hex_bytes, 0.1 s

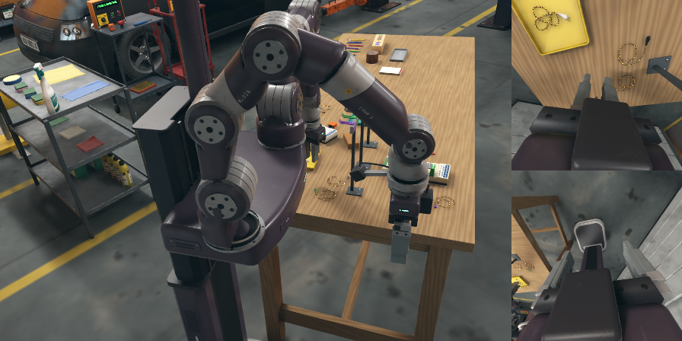R 222 626 649, 0 100 0, -31 0 -95, 94. L 114 875 1343, 0 100 1, 75 1 -66, 24. Base. Camera 978, -5 56 82, 100 9 0

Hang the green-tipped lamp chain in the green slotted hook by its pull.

80080080080080080000077E84D83F7F17EB684BD9800800800
